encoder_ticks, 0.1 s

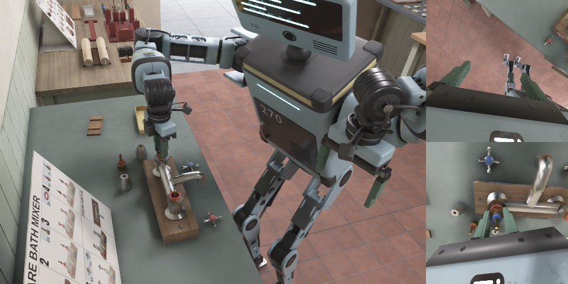R joints 121 41 -93 112 -85 89 73, 458 -170 130, -1 0 -100, 4 100 0, 27. L joints 25 122 28 118 131 -95 39, 338 351 342, 0 0 -100, 0 -100 0, 110. Torso joints 420. Base. Camera 900 587 850, -51 -60 -62, -79 62 5
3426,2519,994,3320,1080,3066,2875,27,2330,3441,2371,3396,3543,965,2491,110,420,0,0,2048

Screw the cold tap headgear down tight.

3425,2519,994,3318,1080,3065,2982,1,2329,3442,2371,3395,3543,965,2491,110,420,0,0,2048
